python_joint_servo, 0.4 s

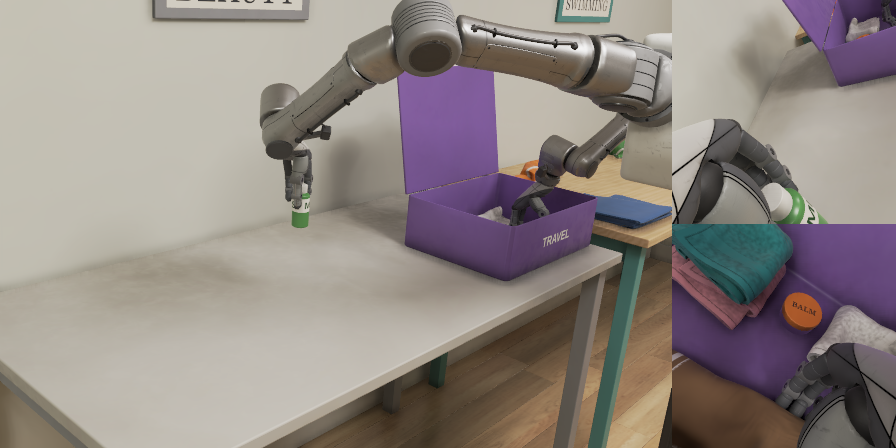R joints 52 62 -94 124 36 -60 93, 462 -217 41, -39 6 -92, 92 -1 -39, 61, tips 12 12 134, 25 89 135, 7 89 135, -11 90 132. L joints 82 81 -126 72 -5 46 83, 619 500 222, -5 -4 -100, -61 79 0, 28, tips 15 -29 134, 25 -73 135, 6 -72 135, -11 -68 131. Torso joints 826. Base. Camera -479 1556 667, 65 -69 -31, -71 -70 7
right.servo_j([0.903, 1.087, -1.645, 2.169, 0.623, -1.049, 1.625])
right.gripper.move(0.061)
right.move_thumb(0.012, 0.012, 0.134)
right.move_index(0.025, 0.089, 0.135)
right.move_middle(0.007, 0.089, 0.135)
right.move_ring(-0.011, 0.090, 0.132)
left.servo_j([1.437, 1.420, -2.191, 1.260, -0.082, 0.805, 1.446])
left.gripper.move(0.028)
left.move_thumb(0.015, -0.029, 0.134)
left.move_index(0.025, -0.073, 0.135)
left.move_middle(0.006, -0.072, 0.135)
left.move_ring(-0.011, -0.068, 0.131)
torso.move(0.826)
base.move(0.000, 0.000, 0.000)

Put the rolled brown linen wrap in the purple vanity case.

right.servo_j([0.903, 1.088, -1.645, 2.169, 0.623, -1.048, 1.625])
right.gripper.move(0.077)
right.move_thumb(0.011, 0.004, 0.134)
right.move_index(0.025, 0.097, 0.135)
right.move_middle(0.006, 0.097, 0.135)
right.move_ring(-0.011, 0.098, 0.132)
left.gripper.move(0.013)
left.move_thumb(0.019, -0.045, 0.130)
left.move_index(0.024, -0.060, 0.132)
left.move_middle(0.006, -0.070, 0.134)
